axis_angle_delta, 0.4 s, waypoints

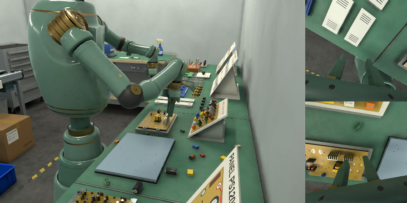R 428 -93 895, -12 5 -99, 2 -100 -5, 32. L 372 289 907, 1 0 -100, 0 -100 0, 44. Base. Camera 297 -1138 1306, 5 95 -32, 100 -5 0

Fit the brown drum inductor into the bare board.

right position: 3.1 -16.6 -0.1; rotation: -0.01 -0.23 0.97 22.1
left position: 0.0 0.0 0.0; rotation: 1.00 -0.04 0.01 0.1
base: 0.0 0.0 0.0
